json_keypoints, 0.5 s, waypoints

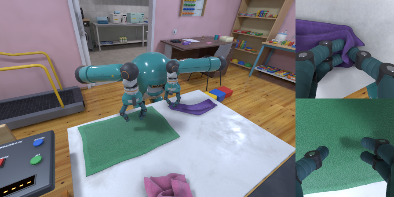R 538 -292 830, 0 5 -100, 3 100 5, 46, tips 0 -32 146, 12 31 147, -12 31 147. L 437 -19 779, 9 10 -99, -62 -77 -13, 3, tips 0 13 146, 12 -8 147, -12 -8 147. Base. Camera 1036 -423 1279, -77 31 -55, 35 94 3
{"right": {"points": [537.5, -298.5, 949.8, 537.0, -325.0, 828.2, 538.9, -259.1, 831.8], "thumb": [0.0, -32.2, 145.6], "index": [11.5, 31.0, 146.8], "middle": [-11.5, 31.0, 146.6]}, "left": {"points": [426.5, -30.9, 898.2, 429.8, -28.0, 777.7, 444.3, -10.2, 780.8], "thumb": [0.0, 12.7, 145.9], "index": [11.5, -7.5, 147.3], "middle": [-11.5, -7.6, 147.4]}, "base": [0.0, 0.0, 0.000]}

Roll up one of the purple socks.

{"right": {"points": [537.9, -298.5, 949.8, 537.3, -325.3, 828.2, 539.2, -258.8, 831.7], "thumb": [0.0, -32.3, 145.6], "index": [11.5, 31.4, 146.9], "middle": [-11.5, 31.8, 146.6]}, "left": {"points": [477.0, 31.4, 921.1, 446.3, -6.6, 811.0, 458.5, 8.4, 804.3], "thumb": [0.0, 3.0, 143.4], "index": [11.5, 1.8, 144.6], "middle": [-11.5, 2.6, 144.8]}}
